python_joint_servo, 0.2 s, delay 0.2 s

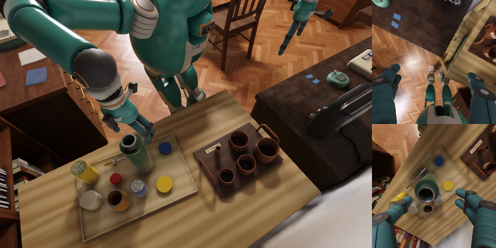R joints 80 129 -70 108 115 -85 -20, 289 -551 273, 1 0 -100, 94 34 1, 85, tips 0 -52 145, 12 50 147, -12 50 147. L joints 110 48 -68 89 -78 100 -23, 490 81 292, 0 -1 -100, 0 -100 1, 126, tips 0 75 145, 12 -74 147, -12 -74 147. Torso joints 458. Base. Camera 588 -661 742, -35 41 -84, 79 61 -3
right.servo_j([1.399, 2.254, -1.219, 1.887, 2.000, -1.480, -0.341])
right.gripper.move(0.085)
right.move_thumb(0.000, -0.052, 0.145)
right.move_index(0.012, 0.050, 0.147)
right.move_middle(-0.012, 0.050, 0.147)
left.servo_j([1.915, 0.840, -1.181, 1.555, -1.353, 1.743, -0.404])
left.gripper.move(0.126)
left.move_thumb(0.000, 0.075, 0.145)
left.move_index(0.012, -0.074, 0.147)
left.move_middle(-0.012, -0.074, 0.147)
torso.move(0.458)
base.move(0.000, 0.000, 0.000)

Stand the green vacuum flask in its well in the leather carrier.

right.servo_j([1.413, 2.288, -1.245, 1.881, 2.006, -1.484, -0.553])
right.gripper.move(0.086)
right.move_index(0.012, 0.051, 0.147)
right.move_middle(-0.012, 0.051, 0.147)
